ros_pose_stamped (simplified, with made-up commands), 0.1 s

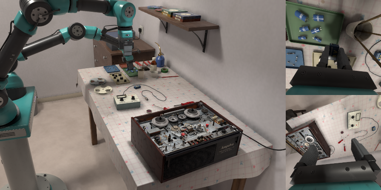R 662 -223 429, 0 0 -100, 0 100 0, 94. L 844 408 84, 20 2 -98, 10 -100 0, 25. Camera 390 -1438 825, 26 85 -46, 96 -28 2
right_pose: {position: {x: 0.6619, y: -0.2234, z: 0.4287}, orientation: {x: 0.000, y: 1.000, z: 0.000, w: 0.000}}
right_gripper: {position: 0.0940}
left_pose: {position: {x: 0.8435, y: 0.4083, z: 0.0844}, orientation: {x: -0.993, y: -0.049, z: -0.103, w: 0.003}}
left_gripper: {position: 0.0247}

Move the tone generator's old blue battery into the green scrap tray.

right_pose: {position: {x: 0.6619, y: -0.2236, z: 0.4287}, orientation: {x: 0.000, y: 1.000, z: 0.000, w: 0.000}}
left_pose: {position: {x: 0.8473, y: 0.4186, z: 0.0844}, orientation: {x: -0.993, y: -0.049, z: -0.104, w: 0.005}}
left_gripper: {position: 0.0000}
